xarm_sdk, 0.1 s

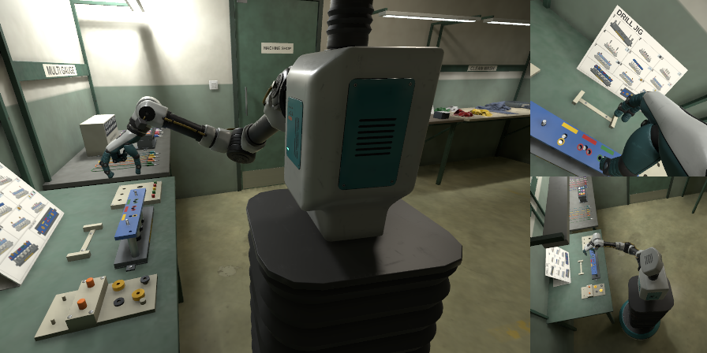R 505 -459 242, 0 0 -100, 99 13 1, 65, tips 15 7 124, 24 87 126, 7 86 125, -10 40 66, -21 39 60. Base. Camera 198 423 555, -16 -91 -38, -98 18 0
arm.set_servo_cartesian([505.4, -458.9, 242.1, 179.7, -0.2, 97.4])
arm.set_gripper_position(573)
arm.move_thumb(15.2, 6.8, 124.4)
arm.move_index(23.9, 86.7, 125.5)
arm.move_middle(6.5, 86.3, 125.3)
arm.move_ring(-9.8, 39.9, 65.8)
arm.move_little(-21.4, 39.3, 59.5)
base.move(0.0, 0.0, 0.0)

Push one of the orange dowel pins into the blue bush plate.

arm.set_servo_cartesian([505.3, -459.0, 242.6, 179.7, -0.1, 97.3])
arm.set_gripper_position(571)
arm.move_thumb(15.2, -0.7, 124.9)
arm.move_index(20.4, 95.3, 126.0)
arm.move_middle(5.0, 64.2, 113.8)
arm.move_ring(-9.8, 40.3, 65.1)
arm.move_little(-20.6, 39.4, 59.7)
base.move(0.0, 0.1, 0.0)
